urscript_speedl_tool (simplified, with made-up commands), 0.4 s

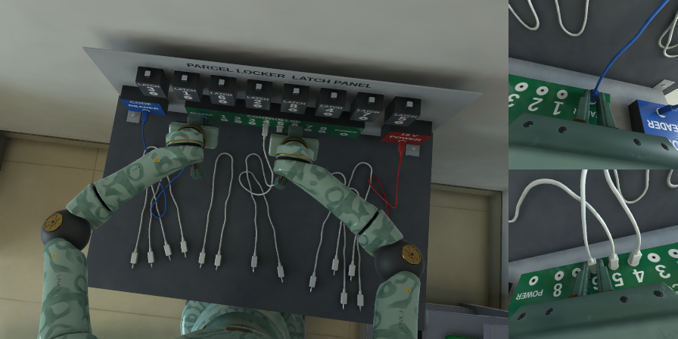R 95 1094 320, 8 84 53, -99 1 13, 13. L -139 1094 347, 5 85 52, -99 -1 12, 13. Base. Camera 1203, 0 98 21, 100 0 0

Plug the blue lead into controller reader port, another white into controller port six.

right: speedl(in_tool([0.012, 0.001, -0.016, 0.01, 0.06, -0.01]), a=5)
right: rq_move(197)
left: speedl(in_tool([0.015, -0.001, -0.016, -0.01, 0.02, 0.01]), a=5)
left: rq_move(197)
set_base([0.002, 0.000, -0.002])
